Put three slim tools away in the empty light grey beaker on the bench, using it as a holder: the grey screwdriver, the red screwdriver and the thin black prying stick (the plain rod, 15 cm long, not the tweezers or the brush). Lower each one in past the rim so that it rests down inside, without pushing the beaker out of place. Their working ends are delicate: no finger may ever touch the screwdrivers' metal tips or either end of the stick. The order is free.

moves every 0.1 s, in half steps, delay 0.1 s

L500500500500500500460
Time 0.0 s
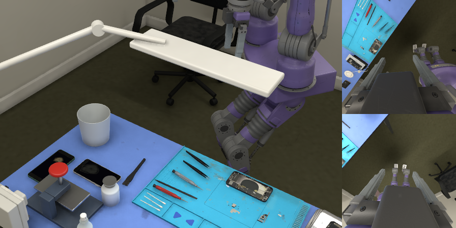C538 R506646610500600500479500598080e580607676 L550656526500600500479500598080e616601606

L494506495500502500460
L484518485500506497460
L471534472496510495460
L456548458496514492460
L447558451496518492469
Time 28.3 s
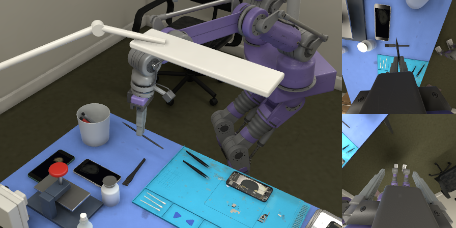C538 R506646610500600500479500598080e580607676 L480704496489599498531505595005e567643562

L412462568511488534500
L412470568510488533500
L409480568510488533500
L409488568511488531500
L412492568511490531500
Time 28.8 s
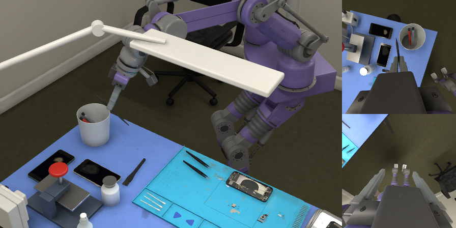C538 R506646610500600500479500598080e580607676 L455696515459591505519503598005e566637570

L418494563509490530500
L437496548507492523500
L457498532505494514500
L478500516502498507500
hold
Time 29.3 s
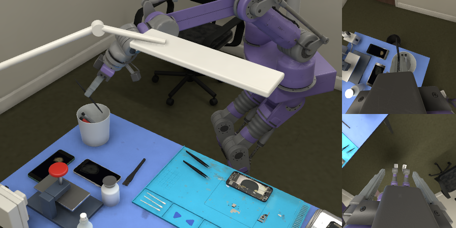C538 R506646610500600500479500598080e580607676 L439695526443582507512500599005e565636574

L500500500
hold
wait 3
L501520498
L500542497
L498564499
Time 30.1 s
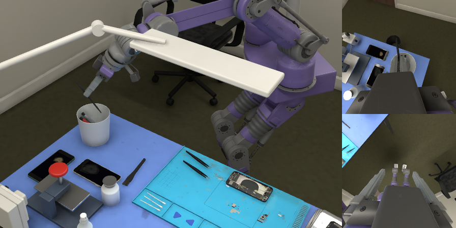C538 R506646610500600500479500598080e580607676 L440697526443582507512500599005e565636574

L498580499
L498584499
L500578497
L500562497
L500542497
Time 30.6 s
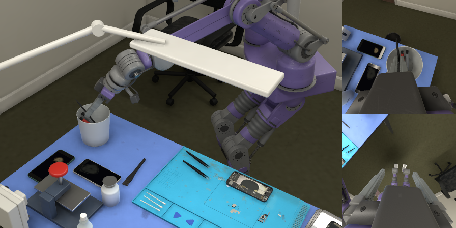C538 R506646610500600500479500598080e580607676 L439719525443582507512500599005e561642572

L500530500
L500524500
L500514500
hold
L500500500
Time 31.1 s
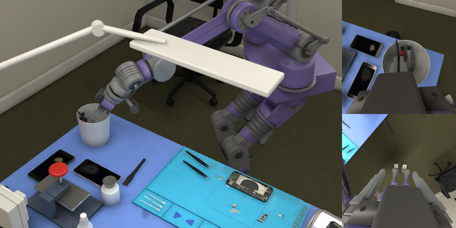C538 R506646610500600500479500598080e580607676 L439726525443582507512500599005e560644571

L500500500
L500500500500500500514
hold
hold
hold
hold
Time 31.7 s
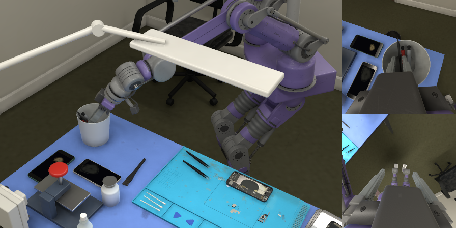C538 R506646610500600500479500598080e580607676 L439726525443582507512500599019e560644571

hold
L500498500
L500482500
L500462500
L502438501
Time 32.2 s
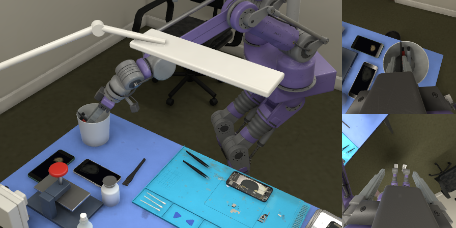C538 R506646610500600500479500598080e580607676 L439722525443582507512500599019e561643572

L503418502
L511406506
L524406508
L547422511
L562442515
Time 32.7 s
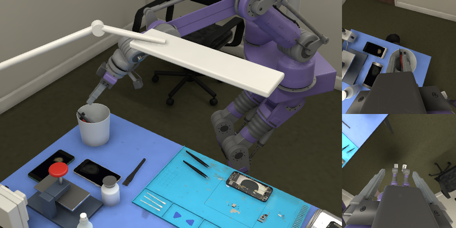C538 R506646610500600500479500598080e580607676 L445698527443582507512500599019e569631576

L556462513
L539478508
L520490503
hold
hold
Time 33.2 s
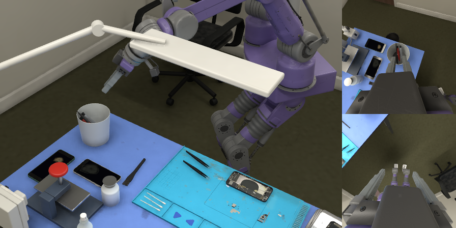C538 R506646610500600500479500598080e580607676 L454692529443582507512500599019e576622580

hold
hold
hold
hold
hold
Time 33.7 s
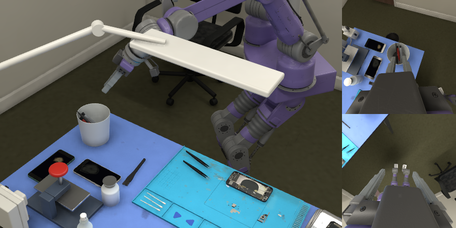C538 R506646610500600500479500598080e580607676 L454692529443582507512500599019e576622580

hold
hold
hold
hold
hold
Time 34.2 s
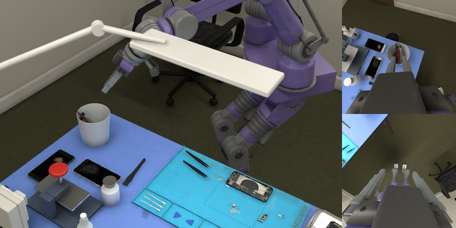C538 R506646610500600500479500598080e580607676 L454692529443582507512500599019e576622579

done
